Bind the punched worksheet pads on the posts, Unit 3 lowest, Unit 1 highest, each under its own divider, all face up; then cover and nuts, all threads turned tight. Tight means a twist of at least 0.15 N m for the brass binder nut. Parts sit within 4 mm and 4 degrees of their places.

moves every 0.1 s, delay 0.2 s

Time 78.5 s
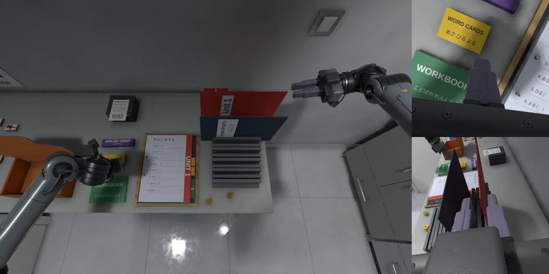C566 R574631350403526500500499600021e616581268 L412686301483592535596507527000e378623216 E500566

R500501500
R500501499
hold
R500500500
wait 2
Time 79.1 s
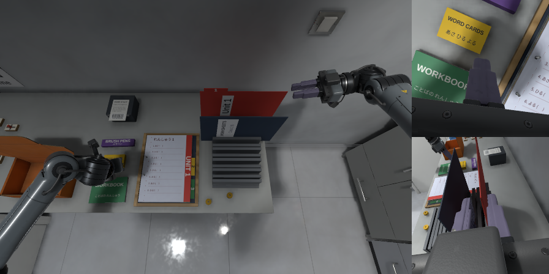C566 R574632349403526500500499600021e616581267 L412686301483592535596507527000e378623216 E500566

R495502500
R489503501
R484504501
R481505500
R484504500
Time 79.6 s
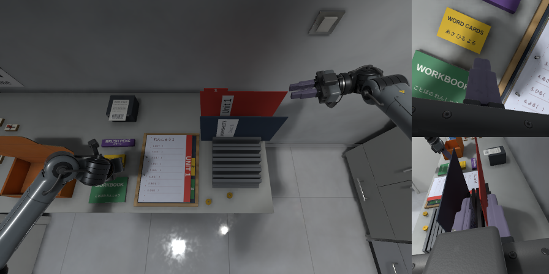C566 R571632350403526500500499600021e616581268 L412686301483592535596507527000e378623216 E500566

R489503500
R494501500
hold
hold
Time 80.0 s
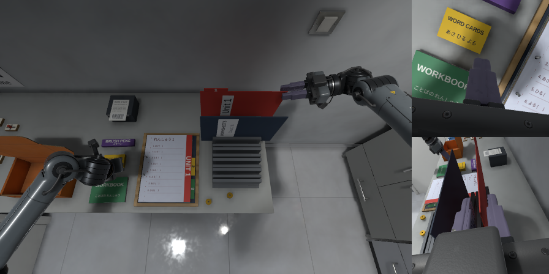C566 R565634350403526500500499600021e616582268 L412686301483592535596507527000e379623216 E500566

R500500500500500500479
hold
hold
hold
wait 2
